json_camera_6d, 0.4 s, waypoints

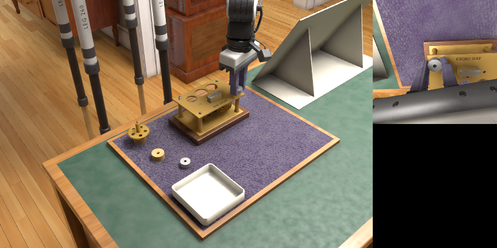R 137 -97 1042, 4 78 63, -65 50 -58, 23. Base. Camera 697, -4 -78 -63
{"arm": {"position": [0.137, -0.097, 1.042], "rotation": [0.759, 0.385, -0.525, -0.650, 0.496, -0.576], "gripper": 0.023}, "base": [0.000, 0.000, 0.000]}

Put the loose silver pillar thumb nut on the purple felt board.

{"arm": {"position": [0.137, -0.097, 1.042], "rotation": [0.985, -0.134, 0.106, 0.167, 0.611, -0.774], "gripper": 0.000}, "base": [0.000, 0.000, 0.000]}
